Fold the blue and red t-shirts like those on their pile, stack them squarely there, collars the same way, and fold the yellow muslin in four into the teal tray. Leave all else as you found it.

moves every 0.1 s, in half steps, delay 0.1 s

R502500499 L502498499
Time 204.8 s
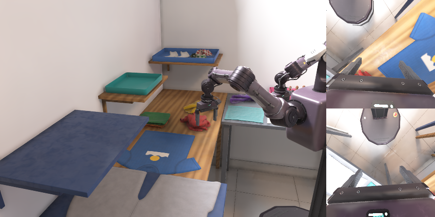C522 R670672632500600500412500453110e744574643 L562674612500600500412500453110e588589542

E510497
E535489
R504498499 L504498499 E568478
E599469
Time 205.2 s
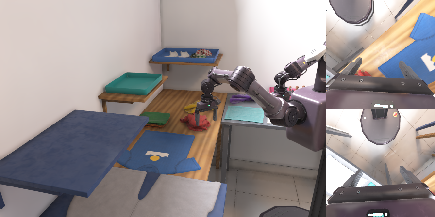C522 R670672632500600500412500453110e744574643 L562674612500600500412500453110e588589542

E615464
E614464
E594471
E560481
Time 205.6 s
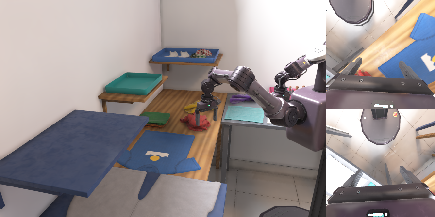C522 R670672632500600500412500453110e744574643 L562674612500600500412500453110e588589542

hold
hold
hold
hold
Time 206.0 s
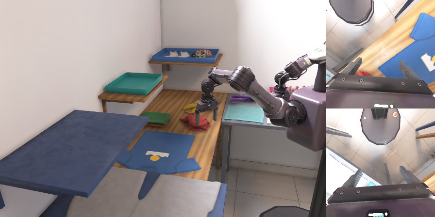C522 R670672632500600500412500453110e744574643 L562674612500600500412500453110e588589542

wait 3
B502502505
B507506515
B513511527
B518516537
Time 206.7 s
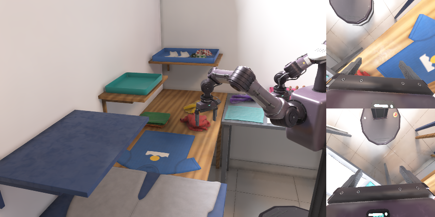C522 R668672632500600500413500451110e741574644 L560674610500600500412500452110e587589540

B523520547
B527524556
B530527564
B532530569
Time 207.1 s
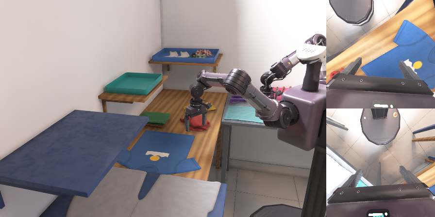C522 R646672631500600500420500440110e717574653 L542674594500600500420500440110e579589529

B533532573
B534533576
B535533578
B535533577
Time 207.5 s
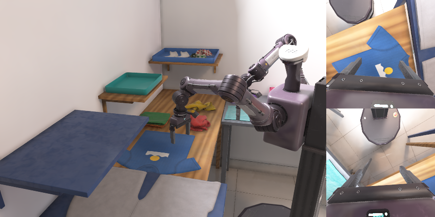C522 R613672623500600500436500424110e677574660 L520674564500600500435500424110e570589508

B534532573
B532530569
B529527564
B526524557
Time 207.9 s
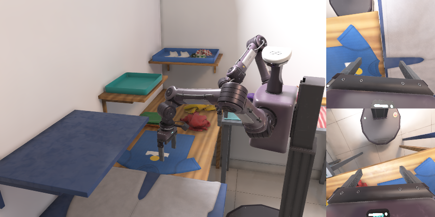C522 R581672607500600500454500411110e636574658 L504674529500600500454501411110e566589485

B522520547
B518515537
B513511527
B508506517
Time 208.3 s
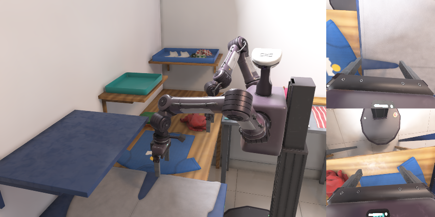C522 R563672593500600500468500405110e610574652 L499674503500600501468501405110e566589470

hold
hold
hold
hold
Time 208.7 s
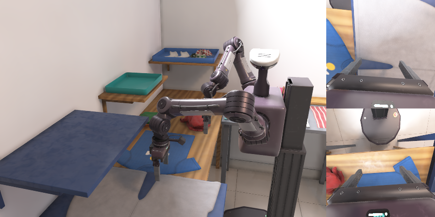C522 R560672590500600500471500404110e605574650 L498674499500600500471500404110e566589467

hold
hold
hold
hold
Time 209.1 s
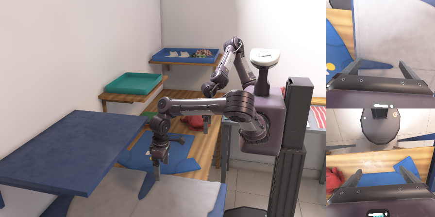C522 R560672590500600500471500404110e604574650 L498674499500600500471500404110e566589468

hold
E491502
E470505
E441510
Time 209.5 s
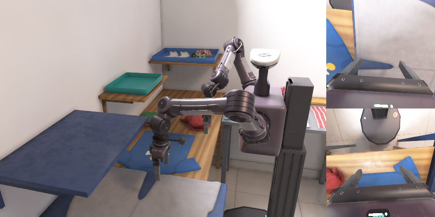C522 R560672590500600500471500404110e604574650 L498674499500600500471500404110e566589468

E409516
E382521
E360524
E348526
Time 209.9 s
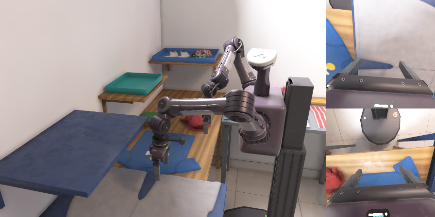C522 R560672590500600500471500404110e604574650 L498674499500600500471500404110e566589468

E344527
E350526
E365524
E388519
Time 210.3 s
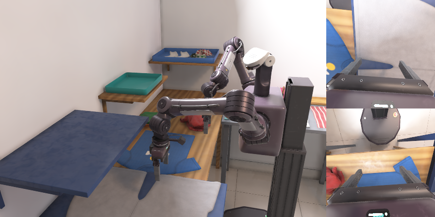C522 R560672590500600500471500404110e604574650 L498674499500600500471500404110e566589468

E418514
E452508
hold
hold
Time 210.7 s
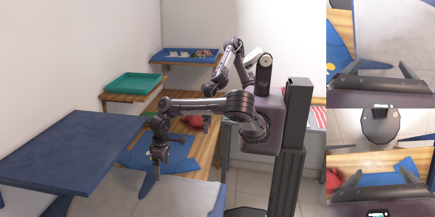C522 R560672590500600500471500404110e604574650 L498674499500600500471500404110e566589468

hold
hold
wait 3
L502498499
L503498497
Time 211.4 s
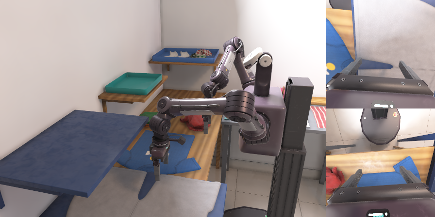C522 R560672590500600500471500404110e604574650 L498674499500600500471500404110e566589468

L505496494502498501500
L505494490
L507494488504498501500
L506494486505496503500
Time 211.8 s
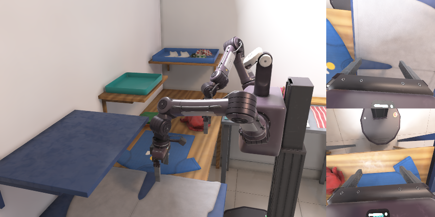C522 R560672590500600500471500404110e604574650 L499674497500600502472502404110e567589466

L507494481507496502500
L509494481507496502500e518506484
L511494480509496502500e522506483
L513494479511496503500e523512479
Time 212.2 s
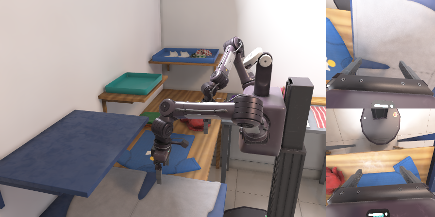C522 R560672590500600500471500404110e604574650 L500673493498600507475507404110e571591462

L513496479511496503500
L515500481513498502500
L516502485515498502500
L515504489516498504500
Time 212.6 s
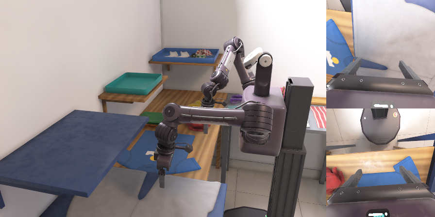C522 R560672590500600500471500404110e604574650 L502673488496598517476516404110e577595456

L515506493518500503500
L516510499520502502500
L516512506520504502500
L515514514520506502500
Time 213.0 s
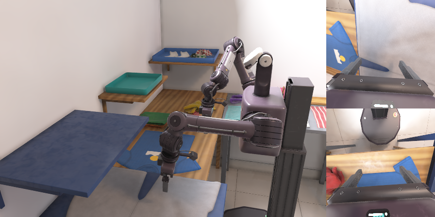C522 R560672590500600500471500404110e604574650 L505675487494595531476529407110e583603449

L513514523522508504500e508552477
L514514531522510504500e503560476
L512514540522514504500e496558480
L511512549524516503500e489558485
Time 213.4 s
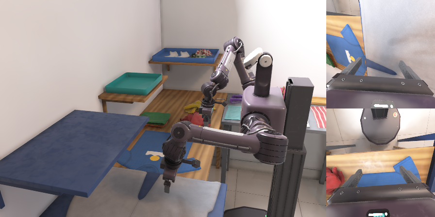C522 R560672590500600500471500404110e604575650 L508678492494588547468543415110e586614443

L509510556525518505500e484558490
L509506564523522506500e477560492
L509502572521526506500e468556497
L509498577519528509500e463546503
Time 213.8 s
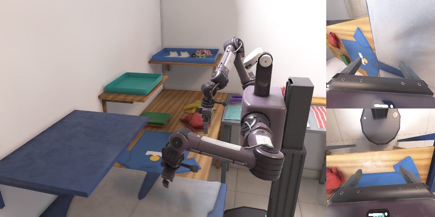C522 R560672590500600500471500404110e604574650 L509680505500578562455556430110e583627441

L512494580517528509500e459544508
L515486583517530509500e453538512
L517484583516532510500e451534517
L519482582512534513500e448524520
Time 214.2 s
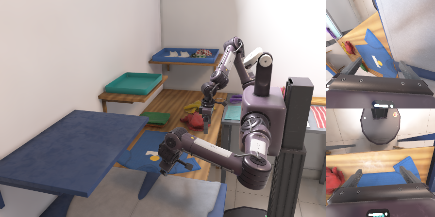C522 R560672590500600500471500404110e604574650 L511679523510570571437560450110e575636442

L520478582508536514500e443518526
L525476576507536515500e445504527
L528474573505538515500e444490527
L528474567501536516500e447480533
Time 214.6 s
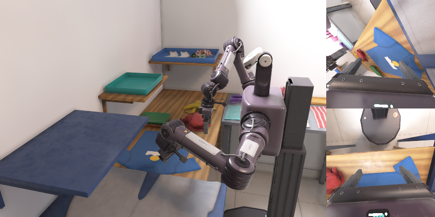C522 R560672590500600500471500404110e604574650 L516674540523567571420555474110e563640447

L528478558497534518500e449476532
L530480551495534518500e454468535
L528480544493534519500e458460534
L527482534491532519500e465452538
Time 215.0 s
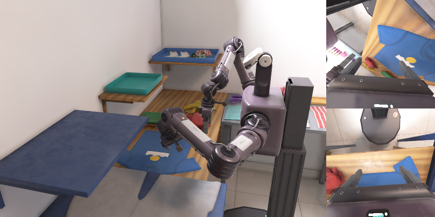C522 R560672590500600500471500404110e604574650 L521670552531572562410543496110e552634454

L525484526489528518500e473446535
L520488519487526519500e479444534
L516490512485524519500e485442534
L512490507485522519500e491440534
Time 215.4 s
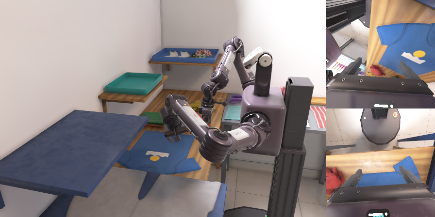C522 R560672590500600500471500404110e604574650 L526667557532582548405530513110e546623462

L510488499483520520500e497440532
L507488494482518518500e503440530
L503490489482514518500e509440529
L498488486482512518500e514442527
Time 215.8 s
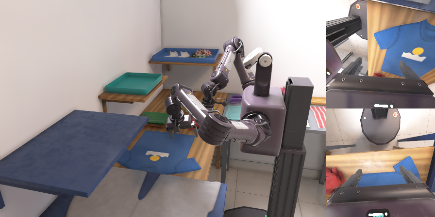C522 R560672590500600500471500404110e604574650 L527665557526591532405519523110e546610468

L497488482482510516500e516446526
L494486481484508515500e520450523
L494484479484508515500e523452520
L494484479486506515500e523456520
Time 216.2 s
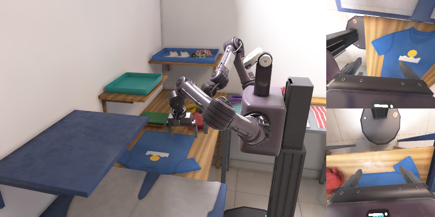C522 R560672590500600500471500404110e604574650 L526663552516597518405511528110e550598473

L494486479487504512500e524460518
L493486477487502512500e524464516
L494486479488500510500e522470516
L494486481490500509500e521474515
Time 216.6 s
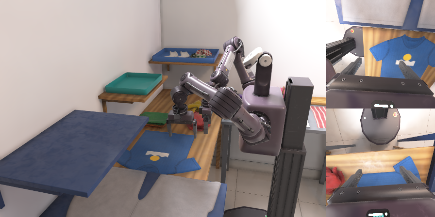C522 R560672590500600500471500404110e604574650 L523659547507600507405504530110e557588476

L495486483492500509500e519478513
L495486485492500507500e516480512
L498488488493500506500e512484511
L499492490495500504500e509490508
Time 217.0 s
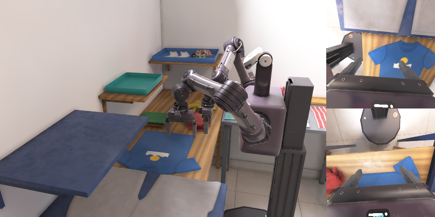C522 R560672590500600500471500404110e604574650 L522657544502600502405501530110e561584478

L500494494497500503500e506492507
L501496498
L502498499
hold
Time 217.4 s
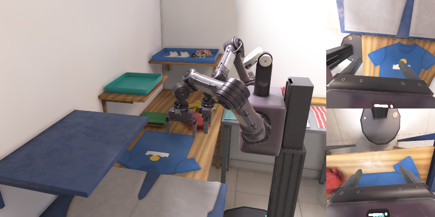C522 R560672590500600500471500404110e604574650 L522656542500600500405500530110e563582478

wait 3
L504498501
hold
L505498503
hold
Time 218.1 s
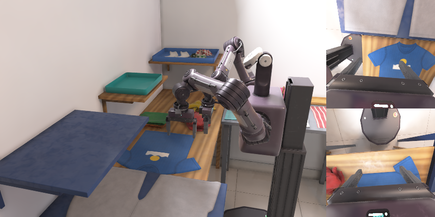C522 R560672590500600500471500404110e604574650 L522656542500600500405500530110e563582478

L502498501
R502500501500500500460 L502498499500500500460
R500500506500504500460 L500498500500500500460
R498498513500508500460 L499498502500500500460
R494498523500514500460 L495500504
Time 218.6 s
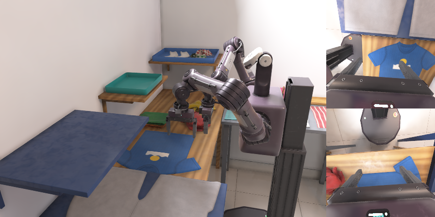C522 R560672591500600500470500405105e604574650 L522656542500600500405500530110e563582478

R491500534500520500460 L490500503500500500460
R487500541500526500460 L489502503500500500460
R487500546500530500500 L487506504498500501462
R485502548501532502500 L485508505
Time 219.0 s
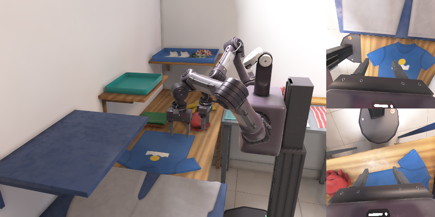C522 R558672597501600500457500410066e606576654 L519656543500600500405500530060e562582480

R485502548501532502500 L485508505
R485502546500532500500e495522531 L487510504
R484504544500534500500e490524530 L488512502
R484506543500534500500e496518522 L487514504
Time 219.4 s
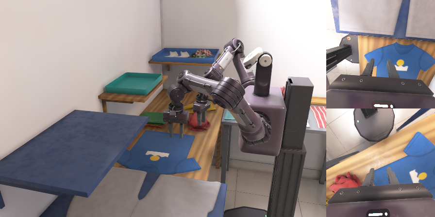C522 R554672608500600500436500423036e607579660 L516658544500600500405500530036e559583482

R486506542502532499500e498512515 L487516504
R485504540502532501500e495516518 L488520502
R484504538501532502500e489524526 L488520502
R486508536500532500500e489524524 L490522503
